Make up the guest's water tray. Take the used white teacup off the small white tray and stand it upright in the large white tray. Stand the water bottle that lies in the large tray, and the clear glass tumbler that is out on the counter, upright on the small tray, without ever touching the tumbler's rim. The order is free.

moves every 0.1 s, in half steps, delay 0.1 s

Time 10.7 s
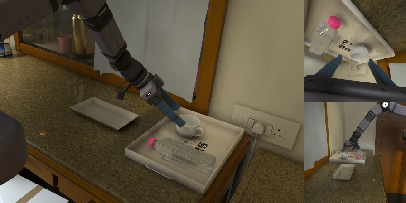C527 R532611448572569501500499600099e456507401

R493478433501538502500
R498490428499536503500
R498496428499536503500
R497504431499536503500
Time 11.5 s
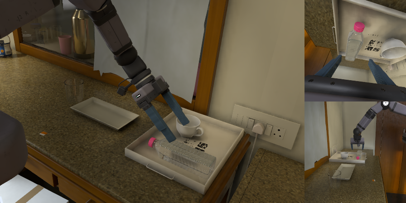C527 R531612419560572465551500586099e460507399

R514522478500510500500
R507512490
hold
hold
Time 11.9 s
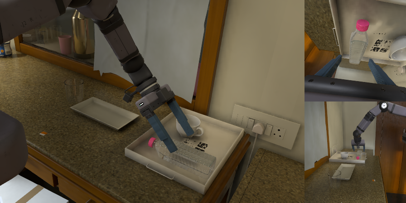C527 R532616416558572462554500584099e462510399

hold
R506518499
R512538497
R515554493
R516560492
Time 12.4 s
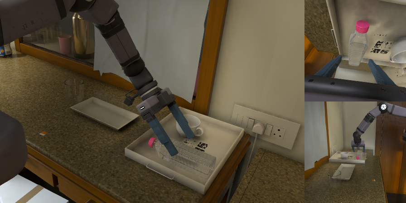C527 R534621416558572462554500584099e464516400

R512548492
R506528495500500500460
R504512498500500500460
R502504499500498500460
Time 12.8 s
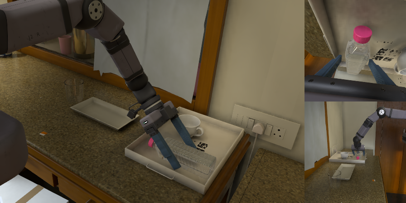C527 R536630414558572462555500584078e466522400

R500502500500498500460
R500502500500500500490
R500502500500500500490
R500502500500500500490
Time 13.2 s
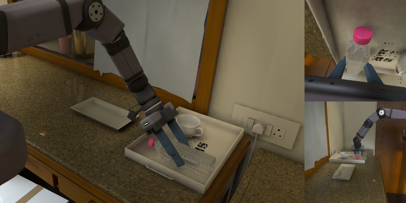C527 R537630415559572462554500584055e466522400

R500502500500500500490
hold
hold
R498488501
R495470504
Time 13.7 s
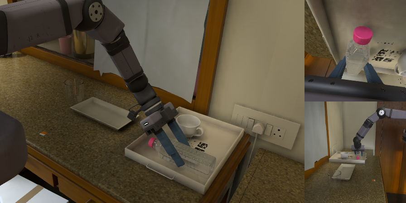C527 R536630414559572462554500584055e466521400

R486440518506502499500
R471422529514506496500
R465430534522510494500
R463450535528514494500
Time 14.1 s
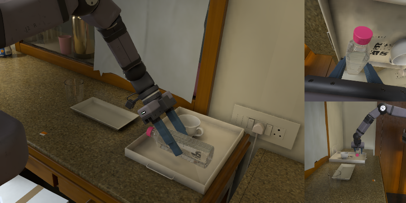C527 R532618419559574466556493582055e461508399

R469466532530516493500
R472474531532516494500
R475480527533516496500
R475480527533516496500
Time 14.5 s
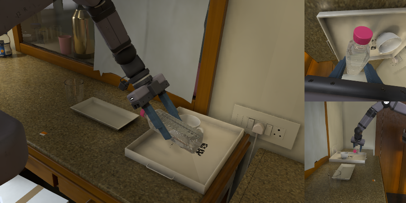C527 R525611426559578478565471571055e457499396

R473482528531516496500
R474484530532516498500
R476484529532514498500
R475484527532514498500
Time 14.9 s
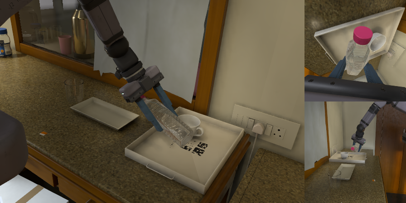C527 R520608433558581491572454552055e453493394

R473484528533514500500
R471486529534514502500
R473488528533514505500
R473488528533514505500
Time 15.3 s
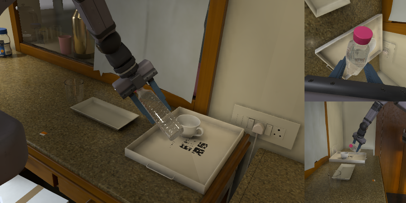C527 R514605439557582506577444531055e450488391

R473488528532516507500
R471488529533516509500
R471488529531516510500
R470488530531516510500
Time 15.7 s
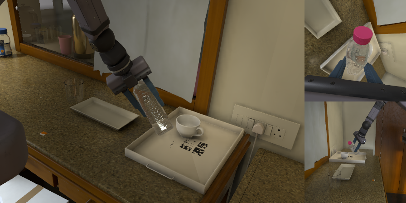C527 R508603446554582521582444507055e448485389

R468490530530516512500
R468490530528518513500
R468492530526520514500
R468492530526520514500
